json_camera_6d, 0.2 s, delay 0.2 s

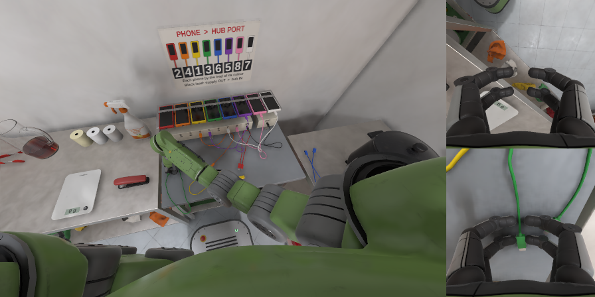R -239 108 804, 0 53 85, -94 28 -18, 11, tips 19 -14 131, 18 13 131, -18 15 131, -18 -15 131. L -571 370 516, 0 53 85, -55 71 -44, 21, tips 18 18 131, 18 -18 130, -18 -19 130, -18 19 131. Base. Camera 738, 0 -53 -85
{"right": {"position": [-0.239, 0.108, 0.804], "rotation": [0.330, 0.802, -0.498, -0.944, 0.277, -0.178], "gripper": 0.011, "thumb": [0.019, -0.014, 0.131], "index": [0.018, 0.013, 0.131], "middle": [-0.018, 0.015, 0.131], "ring": [-0.018, -0.015, 0.131]}, "left": {"position": [-0.571, 0.370, 0.516], "rotation": [0.838, 0.465, -0.284, -0.545, 0.711, -0.443], "gripper": 0.021, "thumb": [0.018, 0.018, 0.131], "index": [0.018, -0.018, 0.130], "middle": [-0.018, -0.019, 0.130], "ring": [-0.018, 0.019, 0.131]}, "base": [0.000, 0.000, 0.000]}

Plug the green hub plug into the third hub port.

{"right": {"position": [-0.239, 0.108, 0.805], "rotation": [0.330, 0.801, -0.499, -0.944, 0.278, -0.178], "gripper": 0.000, "thumb": [0.019, -0.008, 0.131], "index": [0.018, 0.005, 0.131], "middle": [-0.018, 0.015, 0.130], "ring": [-0.018, -0.015, 0.130]}, "left": {"position": [-0.572, 0.369, 0.516], "rotation": [0.838, 0.465, -0.286, -0.546, 0.711, -0.444], "gripper": 0.020, "thumb": [0.018, 0.018, 0.130], "index": [0.018, -0.018, 0.130], "middle": [-0.018, -0.019, 0.130], "ring": [-0.018, 0.019, 0.131]}, "base": [0.000, 0.000, 0.000]}
